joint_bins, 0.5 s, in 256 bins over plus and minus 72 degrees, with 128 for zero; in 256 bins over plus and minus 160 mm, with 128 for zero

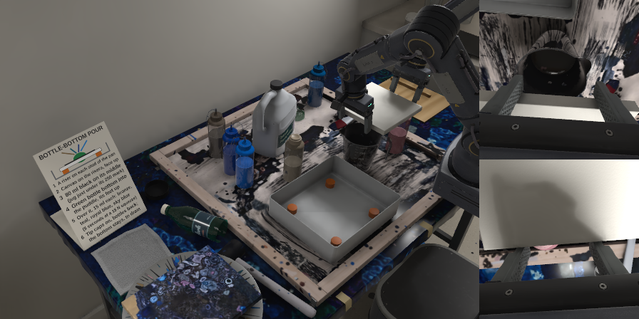R joints -37 38 -13 110 2 36 118, 395 5 979, 1 21 -98, 100 -4 0, 75. L joints 22 27 17 109 -18 47 -86, 426 224 978, 0 -26 -97, 100 -4 1, 90. Torso joints 581. Base. Camera -220 1320 1854, 56 -52 -64, -68 -73 0

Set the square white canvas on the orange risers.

110 143 129 120 133 124 145 172 151 124 126 128 131 129 101 207 128 128 128 128
